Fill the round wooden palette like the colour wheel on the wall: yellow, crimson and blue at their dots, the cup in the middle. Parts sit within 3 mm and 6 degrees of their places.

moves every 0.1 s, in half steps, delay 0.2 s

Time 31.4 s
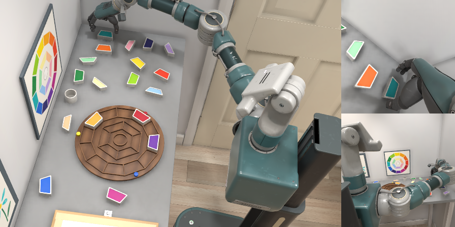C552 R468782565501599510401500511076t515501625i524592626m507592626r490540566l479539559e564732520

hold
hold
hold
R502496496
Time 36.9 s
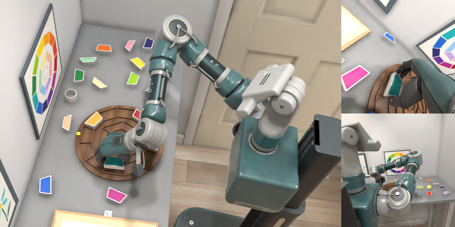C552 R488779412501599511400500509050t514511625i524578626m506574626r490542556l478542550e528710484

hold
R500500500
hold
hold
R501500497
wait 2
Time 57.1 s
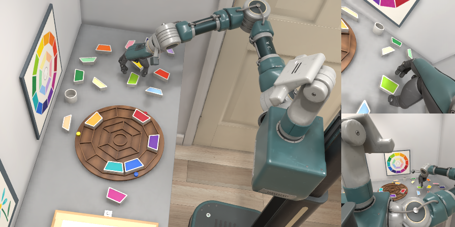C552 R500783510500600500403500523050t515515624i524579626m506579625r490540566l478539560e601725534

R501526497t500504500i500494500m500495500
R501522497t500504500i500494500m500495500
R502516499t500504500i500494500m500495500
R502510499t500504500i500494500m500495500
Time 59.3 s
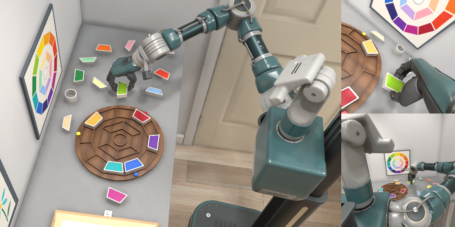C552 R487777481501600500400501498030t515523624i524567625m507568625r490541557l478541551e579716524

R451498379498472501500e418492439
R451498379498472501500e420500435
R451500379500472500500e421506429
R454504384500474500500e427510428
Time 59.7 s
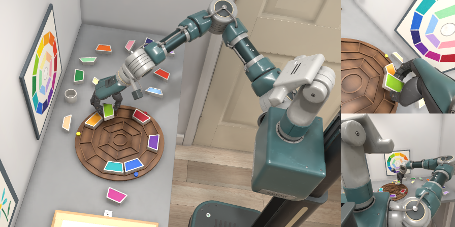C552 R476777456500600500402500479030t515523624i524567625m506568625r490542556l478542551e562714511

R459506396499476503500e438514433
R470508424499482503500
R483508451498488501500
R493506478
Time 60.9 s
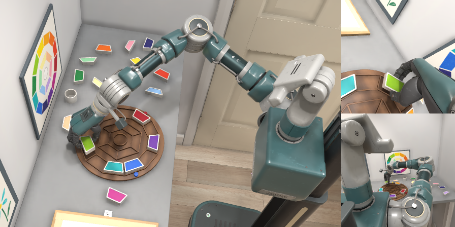C552 R465781429500600500409500459030t515523624i524567625m506568625r490542556l478542551e547718495

R502522499
R502514499
hold
hold
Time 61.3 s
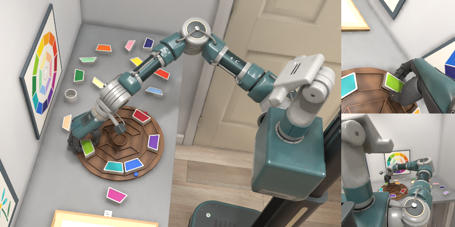C552 R465786429500600500408500461030t516523624i524567625m506567625r490543556l478542551e546720495

hold
R502500496t502514497i498492498m500494498
Rt500505499i499497499m500498499
Rt500499500i500501500m500501500
Rt500499500i501501500m500501500
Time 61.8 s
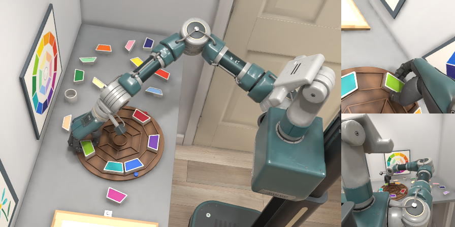C552 R465787429500600500408500461031t516522624i524567625m506568625r490543556l478542551e546720495

R502492499t500499500i501502500m500502500
R502480499t500498500i500502500m500503500
R502464499t500495500i500507500m500506500r500499501l500499501e503482498
R502456499t500496500i499507500m500506500r500499502l500500503
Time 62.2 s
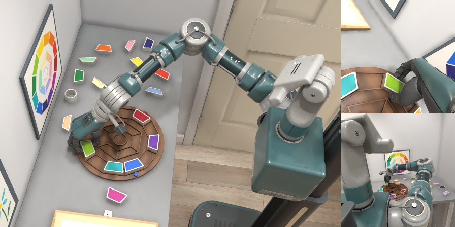C552 R465785429500600500408500461035t516520624i525570626m506570625r490543556l478542551e546720495

R501458497t500499500r500498506l500499504
R503466498r500499504l501497504
R503472498r500497504l501498504
R502478496r500498503l501499503
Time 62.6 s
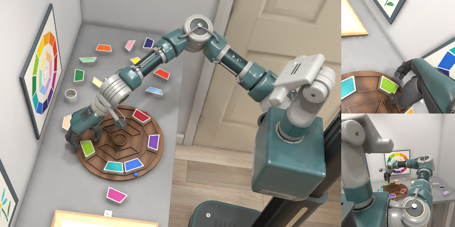C552 R465777429500600500408500461044t515517624i524576626m506576625r490541561l478540555e547716495

R501486497r500499503
R501490497l500500502
hold
Rr500501501
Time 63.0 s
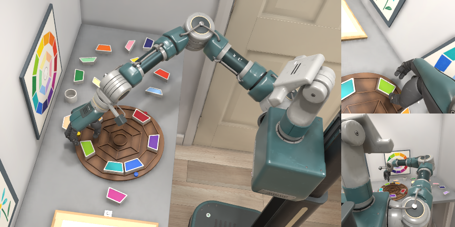C552 R465774429500600500408500461044t515517624i524576626m506576625r490539564l479539558e548715495

Rr500501501
Rr500501501
hold
Rt499497501i499504501m500496498r500500501
Rt499488501i497514501m499481487
Rt499479500i495520500m499473471
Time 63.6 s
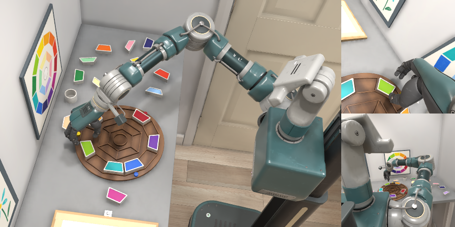C552 R465774429500600500408500461045t515516625i523578626m506575625r490540566l478539559e548715495

Rt500476498i494523497m500475459
Rt501483497i495515497m501488466
Rm501496481
Rm500499493
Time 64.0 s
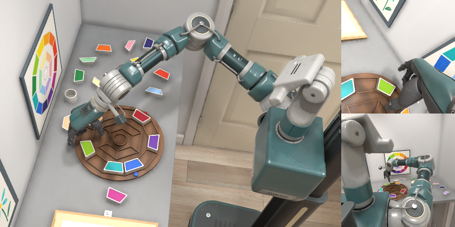C552 R465774429500600500408500461068t515491624i517604624m506544582r490540566l478539559e548715495

Ri499500500
Rt500499500m500500499
hold
hold
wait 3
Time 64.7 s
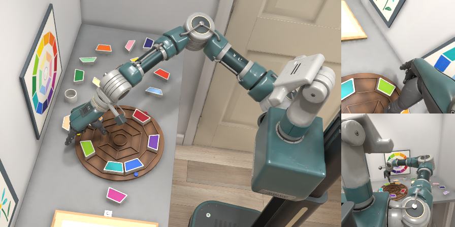C552 R465774429500600500408500461072t515487623i515605624m506543575r490540566l478539559e548715495

R498500516500502500500t500505501i500499500
R496502538500504500500t500512502i500494502
R489504576500510500500t500517501i500489501e521506532
R482504605500514500500t500514500i500485501e525510539
R476504629500518500500t500511500i500489500e532516546
R476506639500518500500t500512500i500490500e528524544
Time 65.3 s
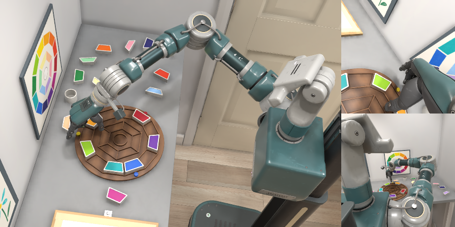C552 R463774440500600500406500465052t515502625i515595626m506543575r490540566l478539559e552716501

R475506642500518500500i500489500e527524538
R475506642501518502500i500490500e520524530
R475506642501520502500t500503500i500496500e516528525
R474508641503520501500t499500500i500498500e507528515
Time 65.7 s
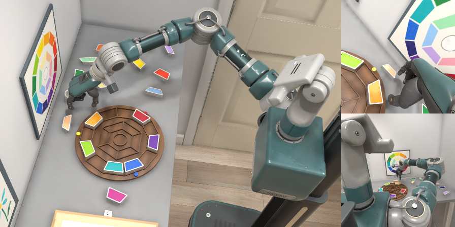C552 R458776469500600499403500477032t516515624i515581626m506543575r490540566l478539559e557720510

R477516634500518500500t500506499i501493499m500500498r500500499l501500499e497528507
R478524621500516500500t500499500i500498500m500500499r499500500l501500500
R485524591501512502500t500499500m500500501r499500500
R490520554503508501500t500498500m500500501r500500501
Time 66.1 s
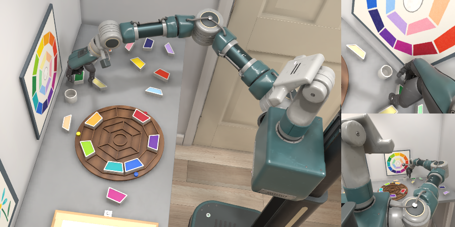C552 R452778498500600499400500490025t515519624i516574625m506543573r490540566l479539559e558726512

R497508521
R500500504
R503498498
hold
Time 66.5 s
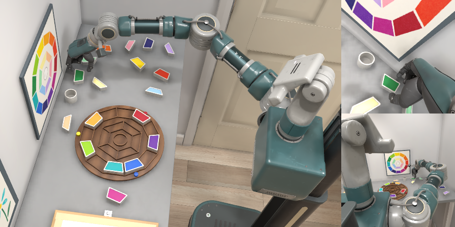C552 R450782509500600500400500495027t515517624i515576626m506543574r490540566l479539559e557729511

R502500496
R498508497
R495516496
R493524497
R494526499
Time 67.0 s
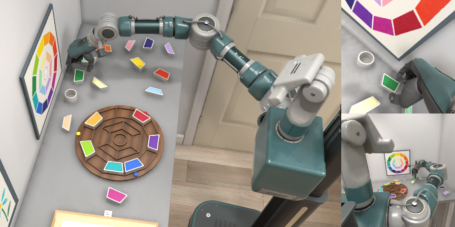C552 R450783509500600500400500495027t515517624i515576626m506543574r490540567l479539559e556730511

R497524499
R501520497500498500500
R503514498
R503508498
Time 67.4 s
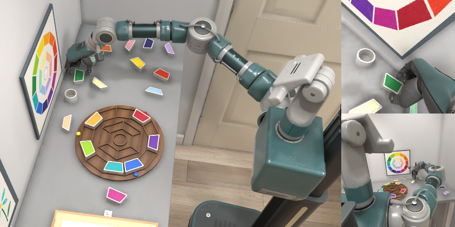C552 R449789509500600500400500495027t515517624i515576626m506543574r490540567l479539559e555733510

R503504498
hold
hold
hold
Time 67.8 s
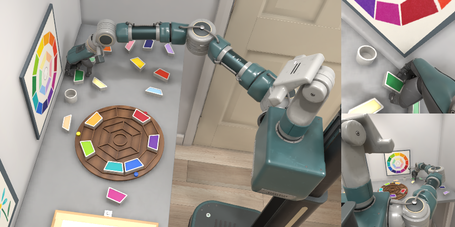C552 R449790510500600500400500495027t515517624i515576626m506543574r490540567l479539559e555734510

Rt500505501i500494500
hold
Rt500505500i500494500
Rt500505500i500494500
Rt500505500i500494500
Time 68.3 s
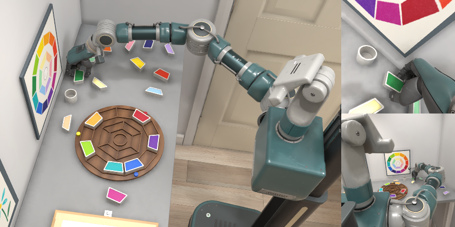C552 R449791509500600500400500494021t515521625i515571626m506543574r490540567l479539559e555734510

Rt500504499i500495499r500500499
Rt500511497i501490497m500500498r500500497l500500498
Rt501517496i502484495m500500497
Rt501518496i502483495m500500497r500500497l501500497
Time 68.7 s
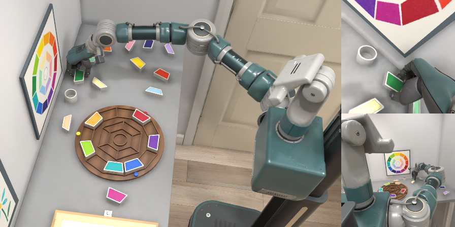C552 R449791509500600500400500495018t515523625i515568626m506543574r490540565l479539559e555734510

Rt502519495i503482495m500500497r500500497
Rm500500497r500500497l501501498
Rm500500497r500500497l500500498
Rt502518496m500500497r500500497l500500498
R502492496
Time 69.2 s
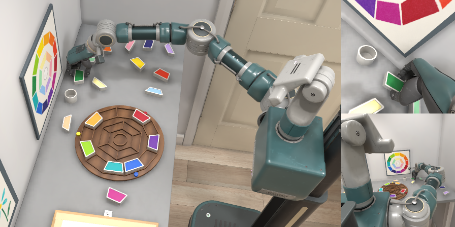C552 R449791509500600500400500494017t515524624i516568626m506544569r490540561l479540555e555734510

R505484497i501482495m500500497r500501497l500501498
R509468485500496500500
R515452464500490500500m500500497l500501498e508476505
R519444430500482500500e509466503
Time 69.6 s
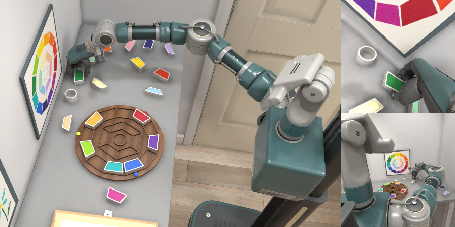C552 R449789509500600500400500494017t515524624i515568626m506544566r490540558l479540553e556732510

R528448399500472500500m500501498r499501499l500501499e512466504
R534464376500466500500
R539480365500462500500
R540492362500462500500m500501500r500502499
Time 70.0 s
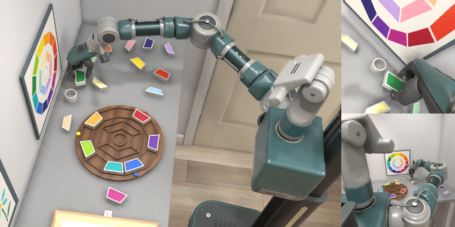C552 R453779494500600500402500479017t515524625i515568625m506544563r490541557l478541551e558725512

R540496360500462500500e487496487
R540500360500460500500e480496480
R540498360500460500500e477498475
R540500362499462498500e469502467
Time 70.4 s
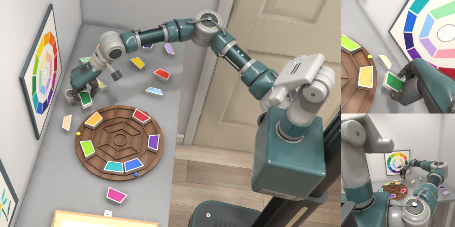C552 R461777466500600501411500454018t515524625i515568625m506545562r490543556l478542551e557724510

R540498362499462498500e465502461
R539502368498462501500e464506459
R537506374498464501500e465508456
R531512397500470500500
